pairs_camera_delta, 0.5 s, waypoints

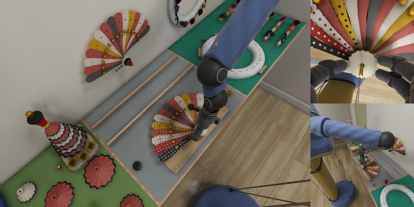R 211 120 794, 4 53 85, 59 -70 41, 54, tips 0 -39 166, 15 37 167, -15 37 167. Base. Camera 1590, -8 -51 -86

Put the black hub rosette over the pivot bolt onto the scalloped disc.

position x=-1 y=-5 z=-8 rotation rx=+0.4 ry=+1.0 rz=+0.0 grip=+3 thumb thumb_x=+0 thumb_y=-3 thumb_z=+0 index index_x=+0 index_y=+1 index_z=+0 middle middle_x=+0 middle_y=+1 middle_z=+0 | base forward=+0 left=+0 turn_left=+0.0
